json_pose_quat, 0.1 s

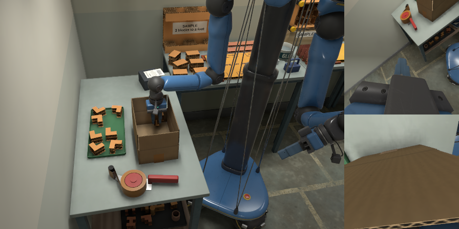R 304 -397 79, 0 0 -100, -60 80 0, 23. L 507 188 337, 36 -67 -65, -85 5 -52, 0. Base. Camera 1234 98 1048, -69 -30 -66, -43 90 3
{"right": {"position": [0.304, -0.397, 0.079], "rotation": [0.002, 0.313, -0.950, -0.001], "gripper": 0.023}, "left": {"position": [0.507, 0.188, 0.337], "rotation": [0.068, 0.551, -0.722, 0.413], "gripper": 0.000}, "base": [0.000, 0.000, 0.000]}

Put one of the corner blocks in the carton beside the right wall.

{"right": {"position": [0.299, -0.395, 0.051], "rotation": [0.000, 0.314, -0.949, 0.001], "gripper": 0.021}, "left": {"position": [0.506, 0.188, 0.337]}}
